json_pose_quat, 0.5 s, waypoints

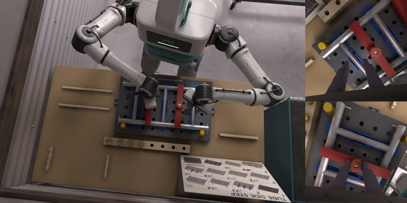R 387 -14 928, 0 0 -100, -92 -40 0, 35. L 357 200 950, 0 0 -100, -32 -95 0, 41. Base. Camera 659 95 2110, -23 -8 -97, -30 95 -1
{"right": {"position": [0.387, -0.014, 0.928], "rotation": [0.001, 0.836, -0.548, 0.001], "gripper": 0.035}, "left": {"position": [0.357, 0.200, 0.950], "rotation": [0.001, -0.986, 0.164, 0.001], "gripper": 0.041}, "base": [0.000, 0.000, 0.000]}

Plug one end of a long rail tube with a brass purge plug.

{"right": {"position": [0.387, -0.013, 0.928], "gripper": 0.047}, "left": {"rotation": [0.000, -0.986, 0.164, 0.001]}}
